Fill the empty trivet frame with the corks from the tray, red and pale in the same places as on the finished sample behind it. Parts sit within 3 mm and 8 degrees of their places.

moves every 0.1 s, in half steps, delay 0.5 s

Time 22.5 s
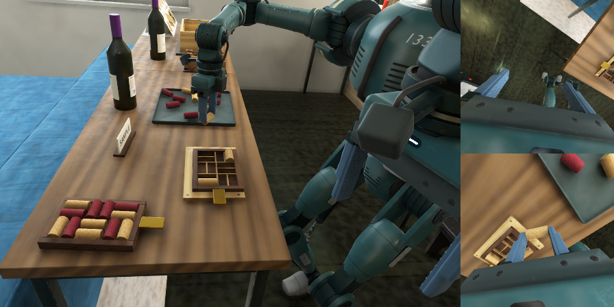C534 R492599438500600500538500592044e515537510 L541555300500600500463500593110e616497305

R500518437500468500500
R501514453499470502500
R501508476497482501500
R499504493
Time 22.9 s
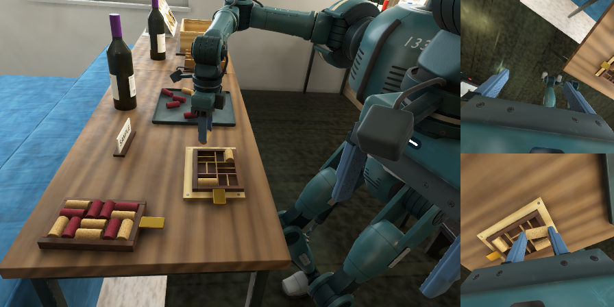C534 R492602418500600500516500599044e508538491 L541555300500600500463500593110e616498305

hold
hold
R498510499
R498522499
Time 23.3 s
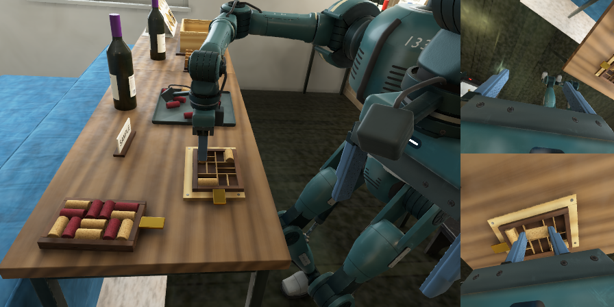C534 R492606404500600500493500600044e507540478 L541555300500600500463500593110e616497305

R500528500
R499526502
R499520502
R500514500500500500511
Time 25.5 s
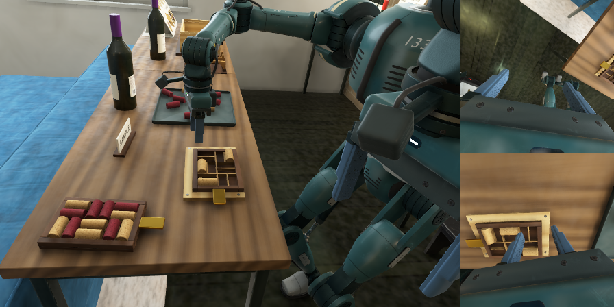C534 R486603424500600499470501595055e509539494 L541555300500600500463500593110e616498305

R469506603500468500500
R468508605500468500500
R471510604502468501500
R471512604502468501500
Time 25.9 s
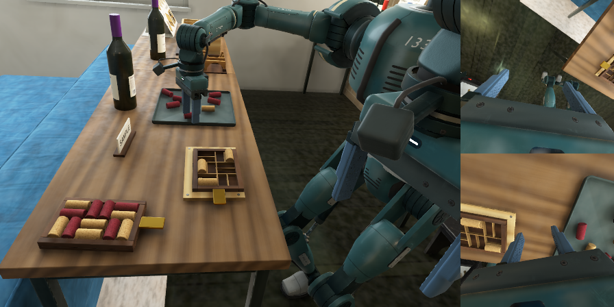C534 R479601447500600499448501586055e515539511 L541555300500600500463500593110e616498305

R469514603502468501500
R469516603500468500500
R473518596500468500500
R476518584502468501500
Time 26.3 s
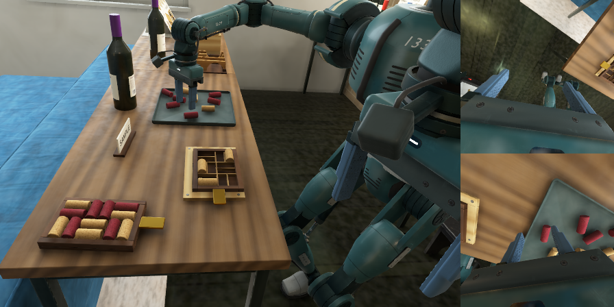C534 R473603469500600499430501571055e523540523 L541555300500600500463500593110e616498305

R481516566502468501500
R487512549500470500500
R491506527500482500500
hold
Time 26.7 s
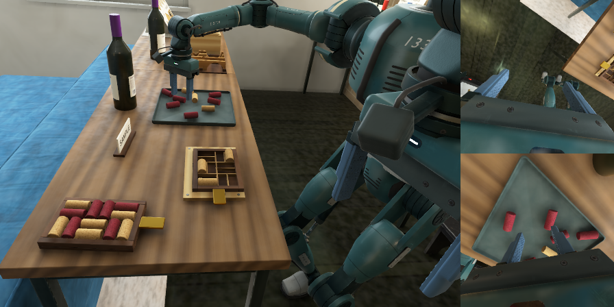C534 R467606491501600499415501553055e529541530 L541555300500600500463500593110e616498305

hold
hold
R501512498500498500500e497492501
R501524498e499496497
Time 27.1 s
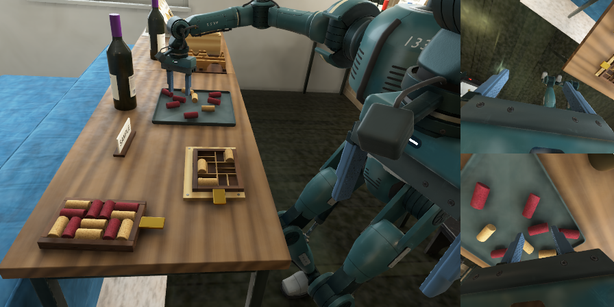C534 R463609504501600499406501533055e532542532 L541555300500600500463500593110e616498305

R501524498
R501520498
R500510500
hold
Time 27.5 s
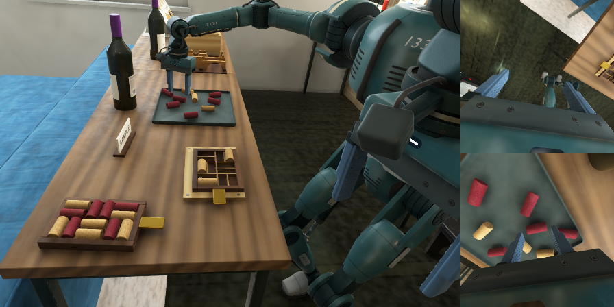C534 R463609504501600500405501532055e532543532 L541555300500600500463500593110e616498305

hold
R500500500500500500486
hold
hold
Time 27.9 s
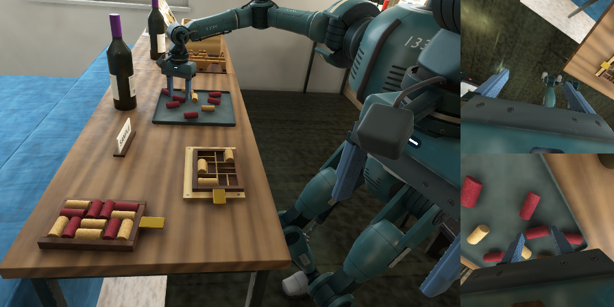C534 R463614504501600500405501532055e531542532 L541555300500600500463500593110e616498305

hold
hold
R500502500500500500496
hold
hold
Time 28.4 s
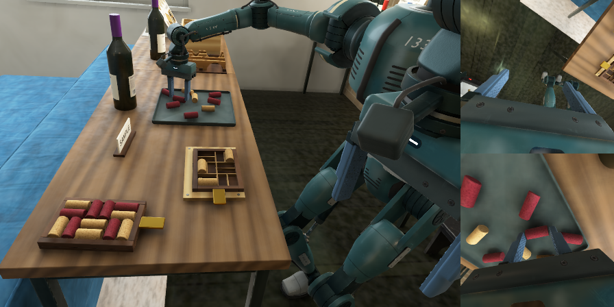C534 R463614504501600500405501532045e531543532 L541555300500600500463500593110e616498305

R501482494
R504462487
R511448470499496502500
R518448451500492500500
R524454429500490500500
R529466414501490498500
R533478407501488498500
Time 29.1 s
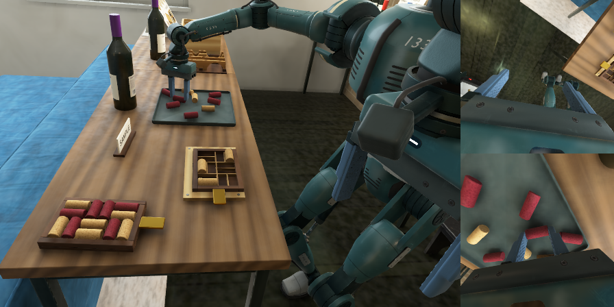C534 R464613503501600500405501532044e531542532 L541555300500600500463500593110e616498305

R532484404500488500500
R534490403498488499500
R534496403498488499500e470494465
R534502403500488500500e466490456
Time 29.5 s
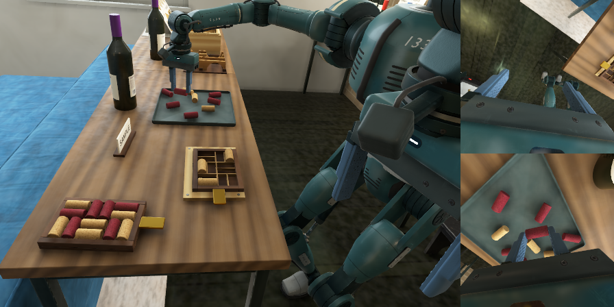C534 R467602493500600500404500527044e531540532 L541555300500600500463500593110e616498305

R532504404500490500500
R532506404500490500500
R532508404498488499500
R533510405498488499500
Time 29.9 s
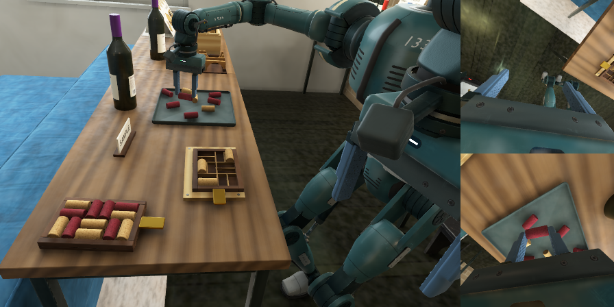C534 R474599473500600500402500519044e526539527 L541555300500600500463500593110e616498305

R533512405500488500500
R533516405500488500500
R531518406500488500500e473500424
R530518412500490500500
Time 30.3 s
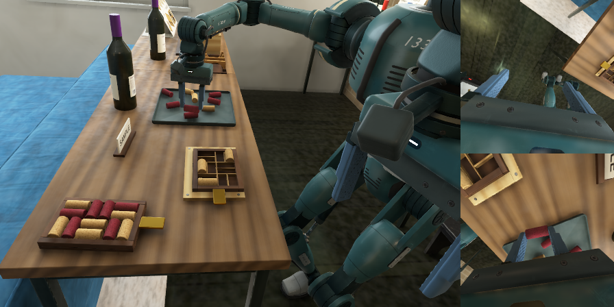C534 R480599453500600500401500511044e519538517 L541555300501600500463500593110e616498305

R527514422499490502500
R522514437498488499500
R516512454498488499500
R508508475
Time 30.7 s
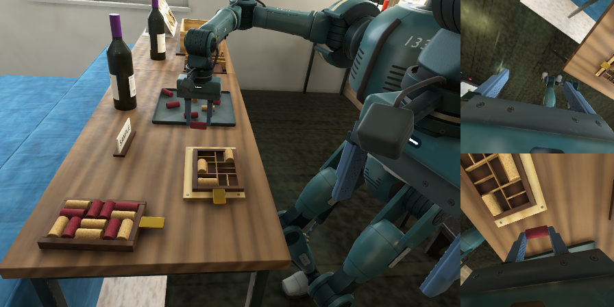C534 R487602433501600500400501502044e512539503 L541555300500600500463500593110e616498305

hold
hold
hold
hold
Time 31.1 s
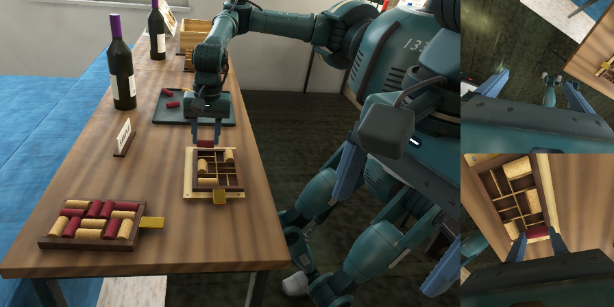C534 R493605416500600500400500494044e508540489 L541555300500600500463500593110e616498305

R500512500
R499522502
R499528502
R498526499
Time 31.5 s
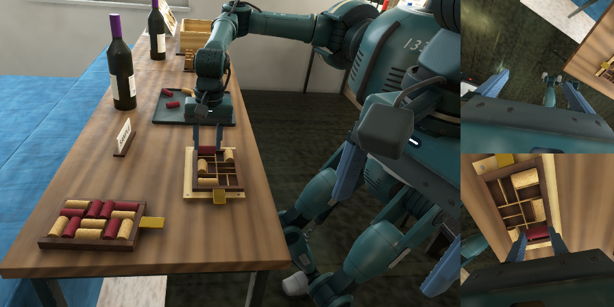C534 R494606413501600500400501491044e507541487 L541555300500600500463500593110e616498305

R500520500
R500514500500500500511
R500508500
hold
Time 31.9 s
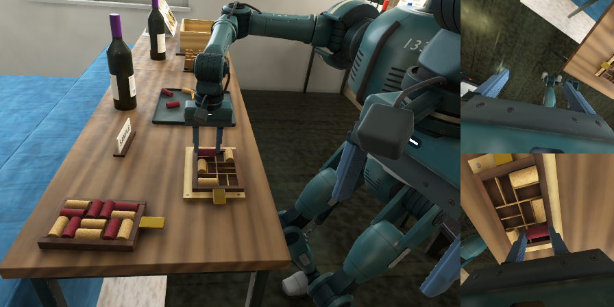C534 R494609413501600500400501491044e507542486 L541555300500600500463500593110e616498305

hold
R500500500
hold
hold
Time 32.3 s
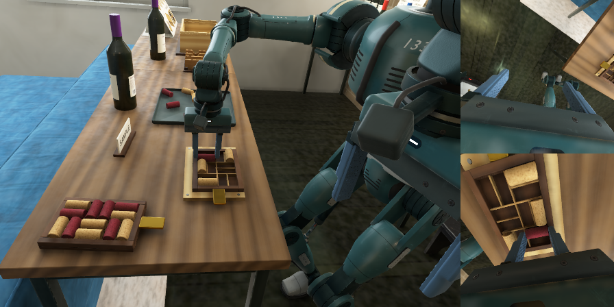C534 R494613413501600500400501491050e507544486 L541555300500600500463500593110e616498305

R499482506
R500462518
R498454539
R497458561500498500500
R496466581
R496476594
R495486600
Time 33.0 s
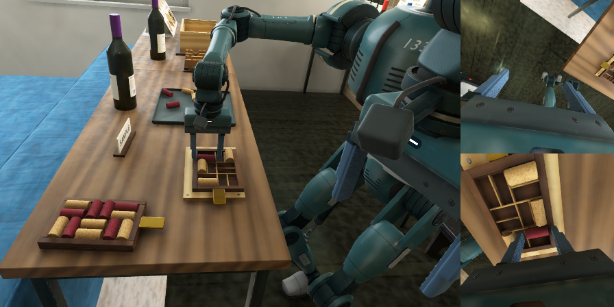C534 R494612414501600500400501491055e507544487 L541555300500600500463500593110e616498305

R494492602500498500500
R494500602
R494504602e550498576
R494508602503498499500
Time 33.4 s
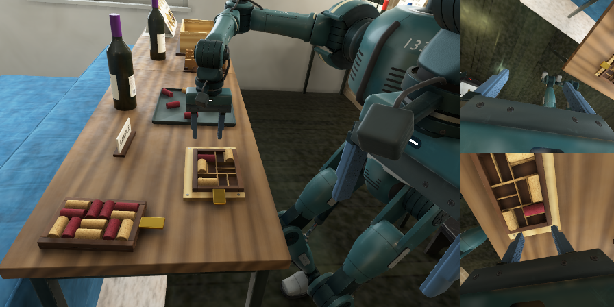C534 R493604425500600500401500490055e510540499 L541555300500600500463500593110e616498305

R495510600
R495516600
R495518600
R496520594500498500500
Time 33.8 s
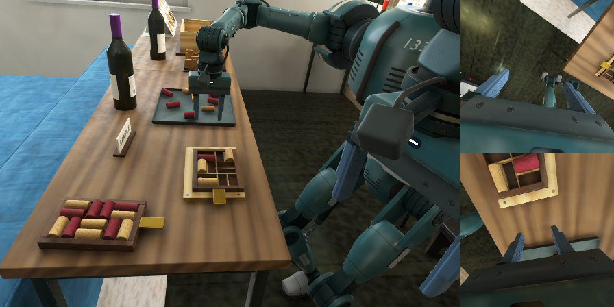C534 R492601447500600499401500489055e519540518 L541555300500600500463500593110e616498305

R495520582
R497520565
R497516547
R498508526
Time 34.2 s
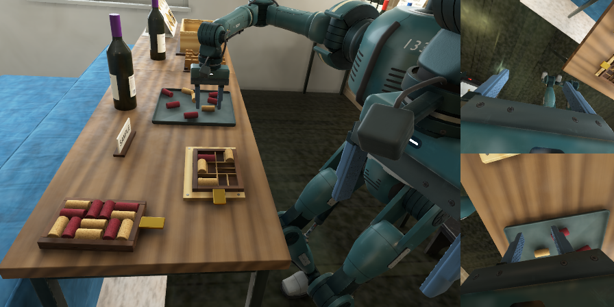C534 R491604468500600500401500488055e531541532 L541555300500600500463500593110e616498305

R500504509500498500500
R500500500
hold
hold
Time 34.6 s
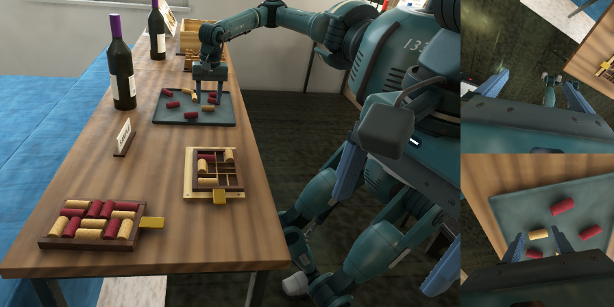C534 R491608486500600500401500487055e542543540 L541555300500600500463500593110e616498305

hold
R500512500
R500524500
R500526500
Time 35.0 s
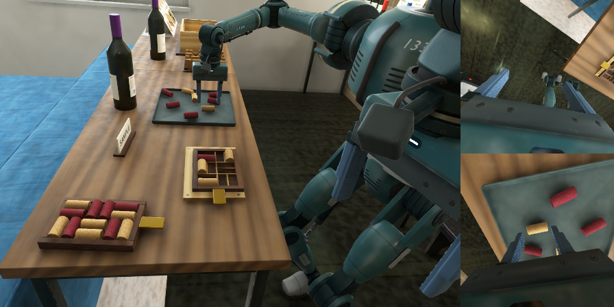C534 R491609489500600500401500486055e544543541 L541555300500600500463500593110e616498305

R498518499
R500510500
hold
R500500500
R500500500500500500486
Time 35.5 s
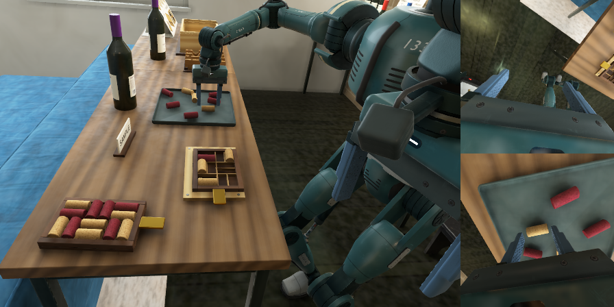C534 R491612489500600500401500486055e543543541 L541555300500600500463500593110e616498305

hold
hold
hold
hold
